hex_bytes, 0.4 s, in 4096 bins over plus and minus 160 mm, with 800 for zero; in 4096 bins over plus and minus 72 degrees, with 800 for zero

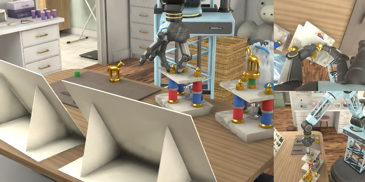R 128 492 1625, 0 100 -1, -80 0 60, 20, tips 0 -22 176, 30 122 159, 0 21 178, -30 122 159. Camera 659, -1 34 94, 100 2 0

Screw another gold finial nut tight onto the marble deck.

8007F67F88037FEC28FA68008597DE8007848568007857C180078785F
